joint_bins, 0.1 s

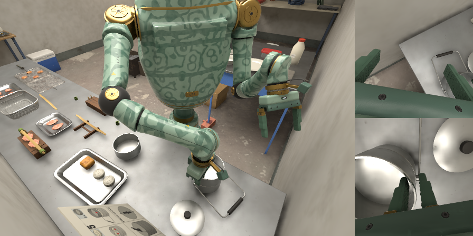R joints 66 15 -93 75 -139 89 -3, 456 -58 89, -1 0 -100, 65 -76 -1, 19. L joints 16 2 -7 130 52 -139 60, 450 214 269, 57 1 -82, 0 -100 -1, 110. Torso joints 447. Base. Camera 786 -204 699, -74 16 -66, 23 97 -2

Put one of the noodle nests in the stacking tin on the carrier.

131 130 128 133 129 132 129 43 128 128 128 128 128 128 128 255 128 128 128 128
